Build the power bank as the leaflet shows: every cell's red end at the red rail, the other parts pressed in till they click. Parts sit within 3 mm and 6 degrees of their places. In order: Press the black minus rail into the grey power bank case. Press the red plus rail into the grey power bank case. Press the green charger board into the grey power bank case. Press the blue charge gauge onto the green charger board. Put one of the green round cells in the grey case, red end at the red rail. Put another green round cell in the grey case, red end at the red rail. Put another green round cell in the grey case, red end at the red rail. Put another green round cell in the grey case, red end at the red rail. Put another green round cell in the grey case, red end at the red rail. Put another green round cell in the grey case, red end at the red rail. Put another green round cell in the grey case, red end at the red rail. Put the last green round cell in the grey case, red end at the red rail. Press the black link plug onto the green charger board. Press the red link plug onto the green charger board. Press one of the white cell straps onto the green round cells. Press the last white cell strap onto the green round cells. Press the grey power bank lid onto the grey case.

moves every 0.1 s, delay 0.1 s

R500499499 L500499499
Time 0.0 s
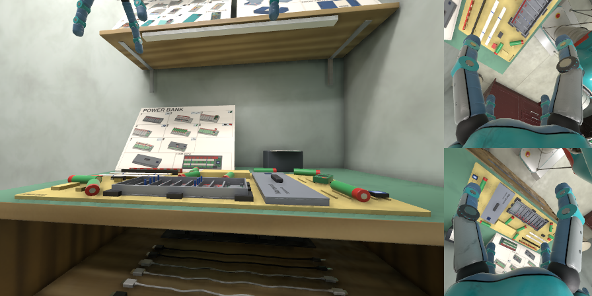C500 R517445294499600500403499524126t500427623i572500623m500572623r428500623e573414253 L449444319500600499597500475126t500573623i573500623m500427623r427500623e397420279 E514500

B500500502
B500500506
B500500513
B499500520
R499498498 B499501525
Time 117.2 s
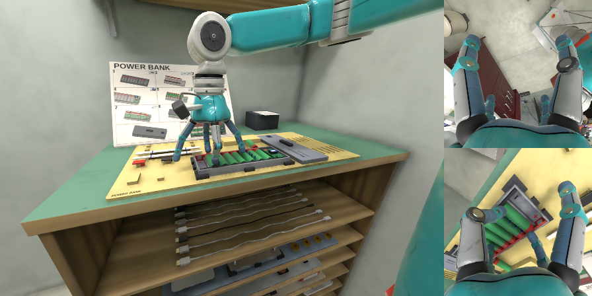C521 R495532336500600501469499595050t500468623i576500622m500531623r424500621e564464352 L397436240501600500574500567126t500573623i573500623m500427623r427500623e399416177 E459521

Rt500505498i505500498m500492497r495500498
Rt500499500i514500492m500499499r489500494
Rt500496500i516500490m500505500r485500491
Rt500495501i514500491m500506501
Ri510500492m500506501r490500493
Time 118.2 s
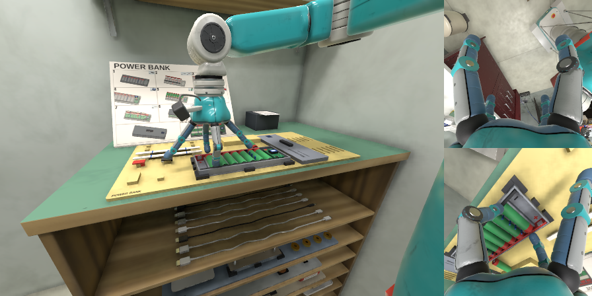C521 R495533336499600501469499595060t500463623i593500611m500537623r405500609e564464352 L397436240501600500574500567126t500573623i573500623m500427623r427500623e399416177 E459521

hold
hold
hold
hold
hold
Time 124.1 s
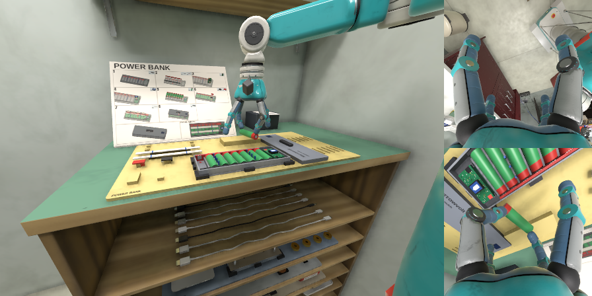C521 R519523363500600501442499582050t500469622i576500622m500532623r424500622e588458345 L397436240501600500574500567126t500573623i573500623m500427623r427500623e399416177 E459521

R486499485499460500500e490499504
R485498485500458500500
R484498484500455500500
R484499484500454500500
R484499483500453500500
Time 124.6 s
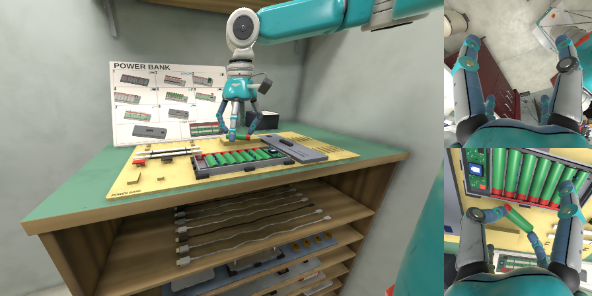C521 R511523355500600501402500517050t500469622i576500622m500532623r425500622e582459347 L397435240501600500574500567126t500573623i573500623m500427623r427500623e399416177 E459521

R484498483500453500500
R483498483500453500500e483502505
R483499484500453500500e482500504
R484499484500455500500
R485498484500457500500
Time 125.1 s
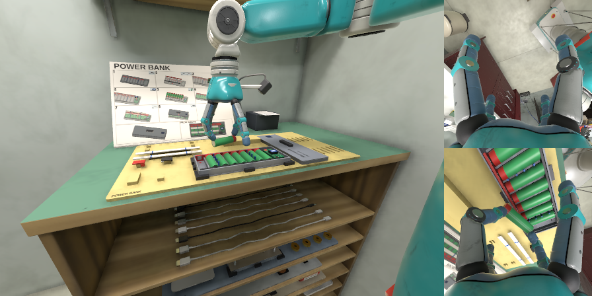C521 R501524346499600501425500434050t500469622i576500622m500532623r425500622e573461350 L397436240501600500574500567126t500573623i573500623m500427623r427500623e399417177 E459521

R486498485500459500500
R487499486500461500500
R487500487500464500500
R489503489500468500500
R491505490500472500500
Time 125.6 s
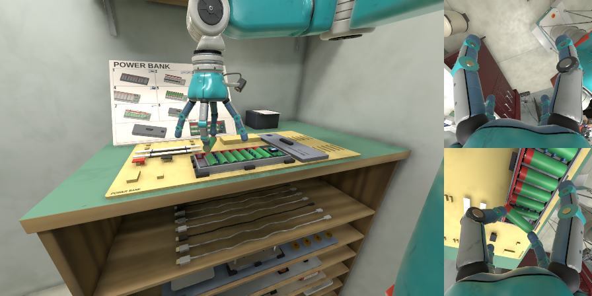C521 R493523338499600501492501400050t500469622i576500622m500532623r425500622e564462352 L397435240501600500574500567126t500573623i573500623m500427623r427500623e399416178 E459521

R492504491500476500500e488502501
R494503493500481500500
R496502496500490500500
R499501498500497500500
hold
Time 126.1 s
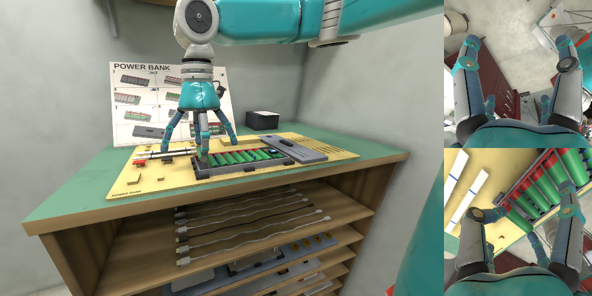C520 R489527335500600501531501405050t500469622i576500622m500532623r425500622e559465352 L397436240501600500574500567126t500573623i573500623m500427623r427500623e399416177 E459521

hold
R502502499
R502507498
R501510498
R501510499
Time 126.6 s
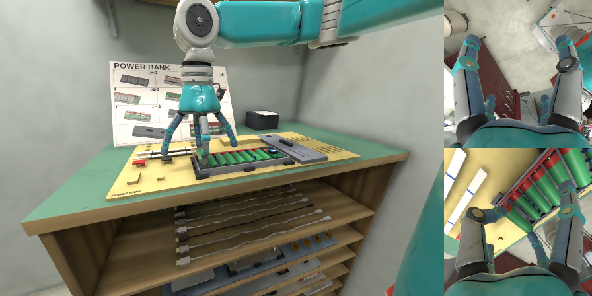C521 R490528334500600501531501405050t500469622i576500622m500532623r425500622e559466352 L397436240501600500574500567126t500573623i573500623m500427623r427500623e399416177 E459521

R501507500
R500504500
R500502499
Rt500507498
Rt500504499i505500497m500492498r495500498
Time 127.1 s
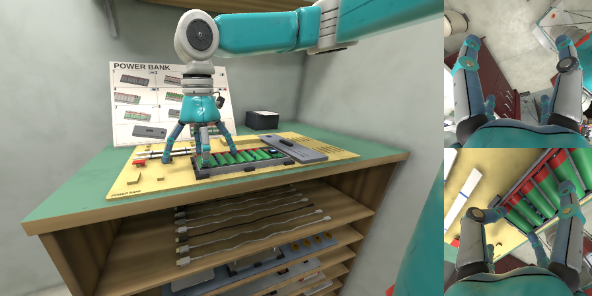C521 R489532334500600501531501405050t500469622i576500622m500532623r425500622e559468352 L397436240501600500574500567126t500573623i573500623m500427623r427500623e399416177 E459521

R501499500t500498500i514500492m500499499r488500494
Rt500495500i514500491m500505500r484500491
Rt500494501i511500493
Ri506500495m500506501r492500494
Ri505500496r494500495
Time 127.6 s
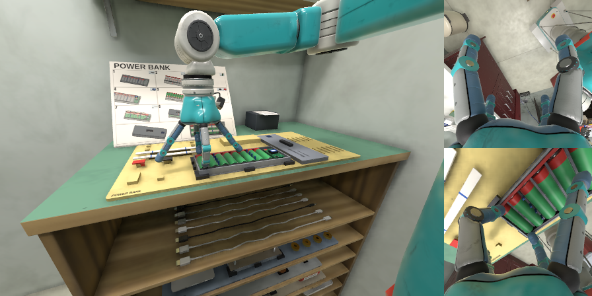C521 R490533334500600501531501405057t500465623i589500614m500535623r410500614e559468352 L397436240501600500574500567126t500573623i573500623m500427623r427500623e399416177 E459521

Rm500501500r495500496
hold
Ri503500497
Ri503500497
hold
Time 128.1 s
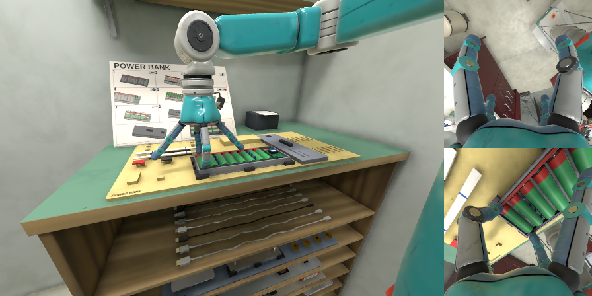C521 R490533334500600501531501405061t500462624i594500611m500537623r405500609e559468352 L397436240501600500574500567126t500573623i573500623m500427623r427500623e399416177 E459521

hold
hold
hold
hold
hold
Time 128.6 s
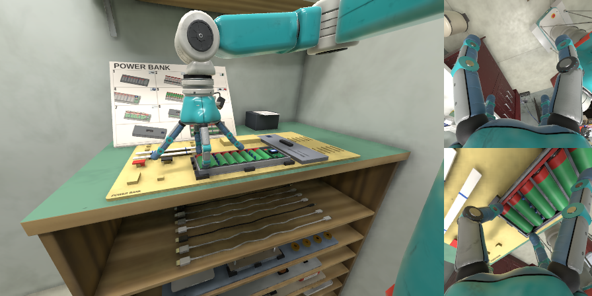C521 R490533334500600501531501405061t500462624i593500611m500537623r405500609e559468352 L397436240501600500574500567126t500573623i573500623m500427623r427500623e399416177 E459521

hold
hold
hold
hold
hold
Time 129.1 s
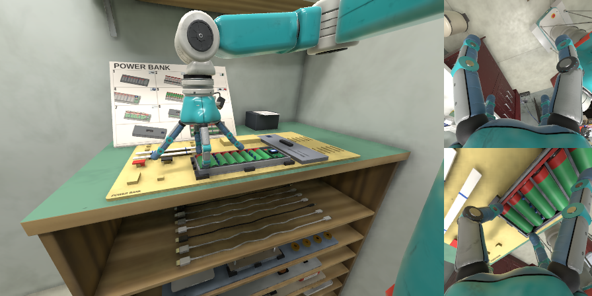C521 R490533334500600501531501405061t500462624i593500611m500537623r405500609e559468352 L397436240501600500574500567126t500573623i573500623m500427623r427500623e399416177 E459521

hold
hold
hold
hold
hold
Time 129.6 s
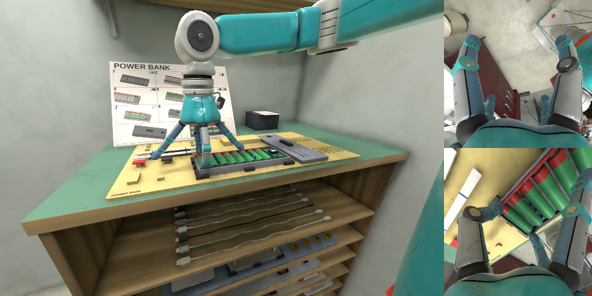C521 R490533334500600501531501405061t500462624i593500611m500537623r405500609e559468352 L397436240501600500574500567126t500573623i573500623m500427623r427500623e399416177 E459521

hold
hold
hold
hold
hold
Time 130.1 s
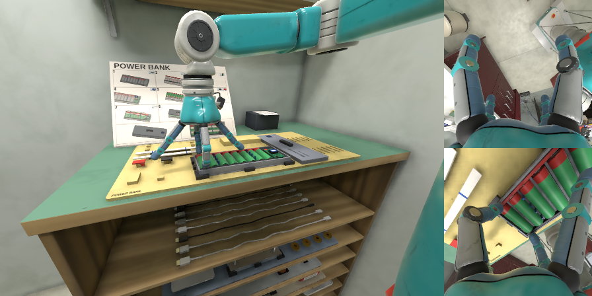C521 R490533334500600501531501405061t500462624i593500611m500537623r405500609e559468352 L397436240501600500574500567126t500573623i573500623m500427623r427500623e399416177 E459521

hold
hold
hold
hold
hold
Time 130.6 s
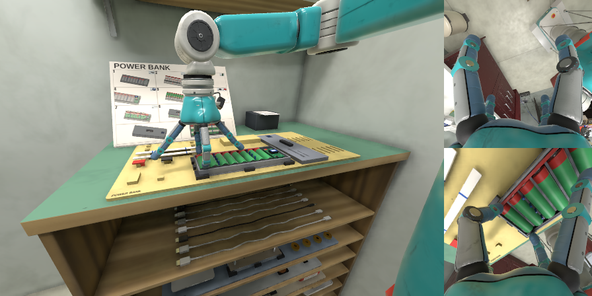C521 R490533334500600501531501405061t500462624i593500611m500537623r405500609e559468352 L397436240501600500574500567126t500573623i573500623m500427623r427500623e399416177 E459521

hold
hold
hold
hold
hold
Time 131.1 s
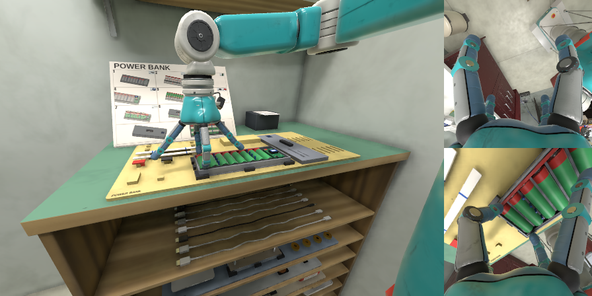C521 R490533334500600501531501405061t500462624i593500611m500537623r405500609e559468352 L397436240501600500574500567126t500573623i573500623m500427623r427500623e399416177 E459521

hold
hold
hold
hold
hold
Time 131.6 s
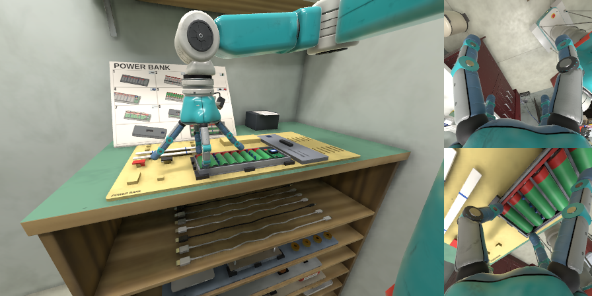C521 R490533334500600501531501405061t500462624i593500611m500537623r405500609e559468352 L397436240501600500574500567126t500573623i573500623m500427623r427500623e399416177 E459521

hold
hold
hold
hold
hold
